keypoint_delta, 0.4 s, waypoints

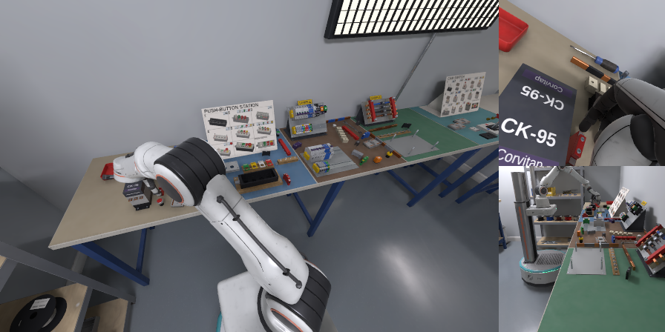R -433 693 554, 0 100 0, -4 0 100, 40, tips 21 24 177, 22 109 178, 9 62 105, -14 57 94, -31 55 85. Base. Head -19 45. Camera 1587, 0 71 71, 100 0 0

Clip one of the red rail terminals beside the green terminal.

R501513500499500505499499496t501500500i500500500m500500499r500501499l501500500 B500501500 E501500
